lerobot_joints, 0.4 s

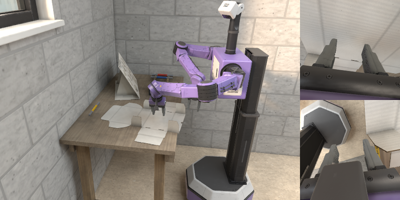R joints 102 -2 73 115 -65 -85 64, 262 85 55, 6 -2 -100, 97 -22 7, 55. L joints 97 56 71 102 -48 -79 -40, 488 195 70, -9 -33 -94, 98 -20 -2, 55. Torso joints 716. Base. Camera 451 1560 801, 6 -90 -43, -100 -7 0
{"right_j1.pos": 101.8, "right_j2.pos": -2.4, "right_j3.pos": 72.7, "right_j4.pos": 115.2, "right_j5.pos": -64.7, "right_j6.pos": -85.3, "right_j7.pos": 63.7, "right_grip.pos": 59, "left_j1.pos": 96.9, "left_j2.pos": 56.5, "left_j3.pos": 71.2, "left_j4.pos": 102.0, "left_j5.pos": -47.5, "left_j6.pos": -79.5, "left_j7.pos": -40.0, "left_grip.pos": 59, "t1.pos": 715.7, "forward.pos": 0.0, "left.pos": 0.0, "turn_left.pos": 0.0}

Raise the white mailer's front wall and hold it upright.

{"right_j1.pos": 101.3, "right_j2.pos": -2.5, "right_j3.pos": 72.2, "right_j4.pos": 115.2, "right_j5.pos": -65.7, "right_j6.pos": -84.9, "right_j7.pos": 63.8, "right_grip.pos": 59, "left_j1.pos": 93.0, "left_j2.pos": 55.3, "left_j3.pos": 70.2, "left_j4.pos": 100.2, "left_j5.pos": -51.3, "left_j6.pos": -74.2, "left_j7.pos": -44.7, "left_grip.pos": 59, "t1.pos": 715.7, "forward.pos": 0.0, "left.pos": 0.0, "turn_left.pos": 0.0}
